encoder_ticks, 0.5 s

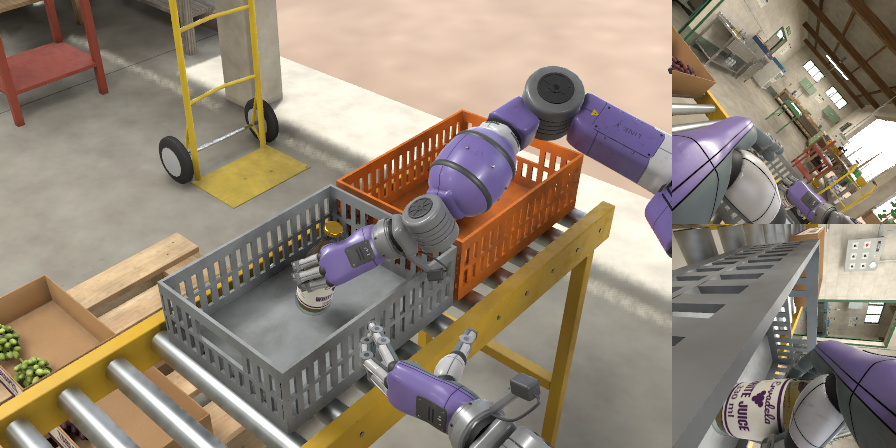R joints -26 142 49 95 -143 48 -148, 723 -250 113, 49 -63 -60, 79 61 0, 51, tips 16 15 125, 21 84 126, 3 80 126, -13 76 121. L joints 80 16 2 103 77 -75 58, 593 73 268, -11 -99 -9, -99 11 1, 96, tips 15 12 123, 21 -106 124, 4 -106 125, -13 -107 122. Torso joints 228. Camera 687 776 930, 1 -82 -57, -100 1 -3
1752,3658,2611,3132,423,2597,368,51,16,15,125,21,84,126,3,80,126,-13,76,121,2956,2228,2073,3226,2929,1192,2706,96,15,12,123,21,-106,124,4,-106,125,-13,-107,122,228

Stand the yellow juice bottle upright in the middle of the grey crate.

1714,3674,2606,3105,403,2579,397,37,16,50,115,20,64,123,5,65,122,-13,76,121,2956,2227,2072,3224,2929,1193,2705,96,15,12,123,21,-106,124,4,-106,125,-13,-107,122,228
